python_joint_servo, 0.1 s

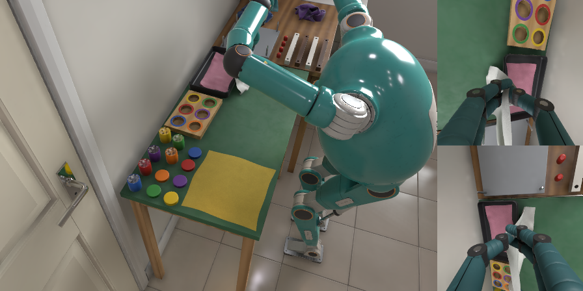R joints 99 95 -53 119 96 -88 -129, 482 -309 205, 27 1 -96, -96 -1 -27, 0, tips 0 0 144, 12 1 146, -12 3 146. L joints 128 25 -74 88 87 -92 -89, 482 -110 178, 27 0 -96, 96 0 27, 0, tips 0 0 143, 12 -4 147, -12 -4 147. Torso joints 387. Base. Camera 181 1010 1009, 21 -62 -76, -94 -33 1
right.servo_j([1.733, 1.665, -0.923, 2.084, 1.684, -1.542, -2.259])
right.gripper.move(0.000)
right.move_thumb(0.000, 0.000, 0.144)
right.move_index(0.012, 0.001, 0.146)
right.move_middle(-0.012, 0.003, 0.146)
left.servo_j([2.237, 0.439, -1.297, 1.544, 1.516, -1.611, -1.549])
left.gripper.move(0.000)
left.move_thumb(0.000, 0.000, 0.143)
left.move_index(0.012, -0.004, 0.147)
left.move_middle(-0.012, -0.004, 0.147)
torso.move(0.387)
base.move(0.000, 0.000, 0.000)

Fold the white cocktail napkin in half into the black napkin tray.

right.servo_j([1.733, 1.632, -0.949, 2.046, 1.653, -1.531, -2.272])
right.move_thumb(0.000, 0.029, 0.122)
right.move_index(0.012, -0.023, 0.130)
right.move_middle(-0.012, -0.021, 0.131)
left.servo_j([2.218, 0.433, -1.304, 1.497, 1.505, -1.596, -1.593])
left.move_thumb(0.000, -0.027, 0.124)
left.move_index(0.012, 0.021, 0.132)
left.move_middle(-0.012, 0.023, 0.130)
